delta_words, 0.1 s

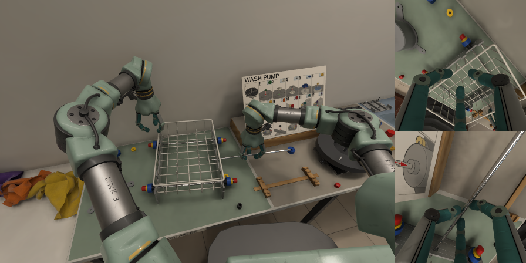R 221 649 531, 8 100 1, 7 1 -100, 24, tips 0 -6 144, 23 14 147, -23 14 147. L -187 502 556, 1 100 0, 9 0 100, 36, tips 0 26 147, 22 -13 146, -23 -13 146. Base. Camera 1571, -1 69 72, 100 2 0

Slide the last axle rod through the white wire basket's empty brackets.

R left 30 down 15 near 2 tipnear 1 tipleft 7 close 15t500503498i500498499m501498500 L right 0 tipaway 0 open 1t500501500i500500500m500500500 B500500500
